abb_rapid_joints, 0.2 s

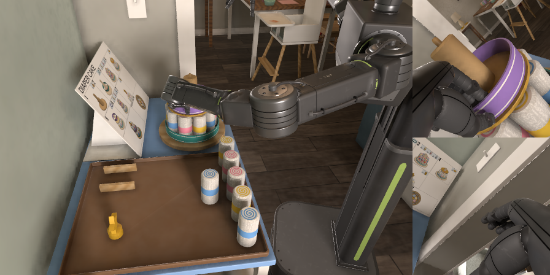R joints 138 71 -111 130 -108 72 -118, 476 -251 1175, 26 0 -97, 97 0 26, 81, tips 13 -10 103, 18 89 104, 3 89 105, -11 90 102, -24 88 86. L joints 81 42 -93 75 136 -49 -70, 585 119 940, 6 -28 -96, -17 94 -29, 1, tips 13 -31 104, 21 -44 106, 5 -45 105, -8 -36 47, -18 -35 43. Torso joints 714. Base. Camera 331 942 1447, 19 -79 -59, -97 -23 0
T_ROB_R: MoveAbsJ [138.1,70.9,-111.4,129.7,-107.5,71.9,-118.0], vmax, fine, tool0;
T_ROB_R: g_MoveTo 80.6;
T_ROB_R: Set_thumb [12.6,-10.3,103.3];
T_ROB_R: Set_index [17.7,89.0,104.3];
T_ROB_R: Set_middle [3.3,89.5,105.3];
T_ROB_R: Set_ring [-10.5,89.9,102.2];
T_ROB_R: Set_little [-23.7,87.8,85.8];
T_ROB_L: MoveAbsJ [81.0,42.3,-92.5,74.9,136.1,-49.1,-70.1], vmax, fine, tool0;
T_ROB_L: g_MoveTo 0.6;
T_ROB_L: Set_thumb [12.7,-31.2,103.8];
T_ROB_L: Set_index [20.9,-44.2,105.8];
T_ROB_L: Set_middle [5.5,-44.5,105.4];
T_ROB_L: Set_ring [-8.1,-35.9,46.8];
T_ROB_L: Set_little [-18.2,-34.6,43.0];
Set_torso [714.4];
Set_base [0.0,0.0,0.0];

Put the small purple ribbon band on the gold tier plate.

T_ROB_R: MoveAbsJ [138.2,70.9,-111.3,129.7,-107.5,71.9,-118.0], vmax, fine, tool0;
T_ROB_L: MoveAbsJ [81.3,42.5,-92.5,75.4,135.9,-49.1,-69.7], vmax, fine, tool0;
T_ROB_L: g_MoveTo 4.4;
T_ROB_L: Set_thumb [12.7,-29.2,103.8];
T_ROB_L: Set_index [20.9,-47.2,105.8];
T_ROB_L: Set_middle [5.6,-46.0,105.1];
T_ROB_L: Set_ring [-8.2,-36.0,46.5];
T_ROB_L: Set_little [-17.8,-34.3,43.3];
Set_base [-0.1,0.1,0.0];
